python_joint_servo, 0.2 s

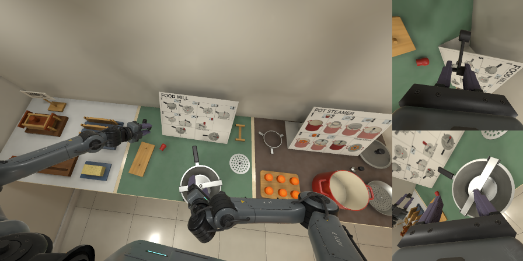R joints 37 25 -99 128 -38 -96 -4, 236 5 233, 56 15 -81, -46 -76 -46, 74. L joints 24 70 -68 101 -9 -9 -15, 467 330 172, 58 -36 -73, 72 -20 66, 29. Torso joints 696. Base. Camera 215 11 942, 35 7 -93, 20 -98 0
right.servo_j([0.637, 0.429, -1.735, 2.230, -0.658, -1.668, -0.075])
right.gripper.move(0.074)
left.servo_j([0.422, 1.225, -1.185, 1.763, -0.158, -0.161, -0.263])
left.gripper.move(0.029)
torso.move(0.696)
base.move(0.000, 0.000, 0.000)

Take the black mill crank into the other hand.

right.servo_j([0.675, 0.391, -1.784, 2.237, -0.576, -1.731, 0.195])
left.servo_j([0.317, 1.287, -1.153, 1.848, -0.024, -0.001, -0.033])
left.gripper.move(0.000)
